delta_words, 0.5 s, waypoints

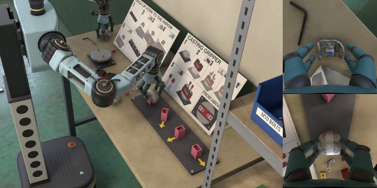R 77 1163 1367, -1 100 1, -87 0 -49, 49, tips 19 -33 130, 19 32 131, -19 33 131, -19 -34 131. L -184 1203 1957, 0 100 0, 42 0 91, 81, tips 19 49 131, 19 -49 131, -19 -49 131, -19 48 131. Base. Camera 2116, 2 65 76, 100 -3 0

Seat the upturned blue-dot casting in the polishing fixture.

R left 1 down 4 tipaway 0 close 15t500517496i500472491m500472492r500527492 L down 5 tipaway 0 close 2t500497500i500503500m500503500r500498500 B500500500
